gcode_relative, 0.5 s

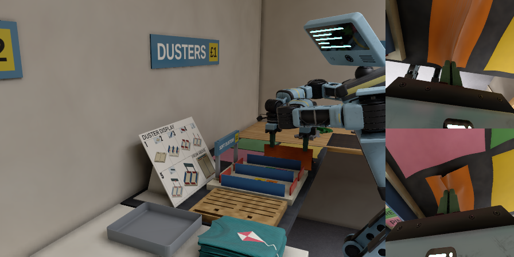R 514 -185 85, 0 0 -100, -6 -100 0, 2. L 344 -177 87, 0 0 -100, -5 -100 0, 2. Base. Camera 80 1514 551, 46 -86 -21, -88 -47 -1

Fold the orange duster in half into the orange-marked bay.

T1 G91 G1 X-0.6 Y1.5 Z56.0 A0.1 B-0.1 C1.0 S0.0
T2 G91 G1 X0.1 Y-2.0 Z55.6 A-0.3 B0.1 C0.8 S0.0
